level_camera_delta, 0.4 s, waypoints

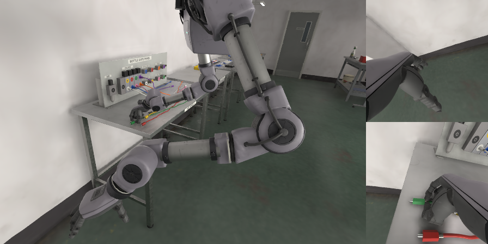R -270 546 1051, -23 93 -28, -70 4 72, 0, tips 15 36 107, 21 53 109, 5 43 71, -11 40 64, -27 38 57. L -191 478 347, 0 100 0, 100 0 6, 96, tips 15 12 123, 26 -105 124, 5 -106 125, -16 -106 122, -40 -102 103. Base. Camera 542, 2 45 90, 100 -5 0

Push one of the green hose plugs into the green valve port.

R501491501500501500501t502510496i499489494m500500495r500501495l500500497 L500500500 B500500500
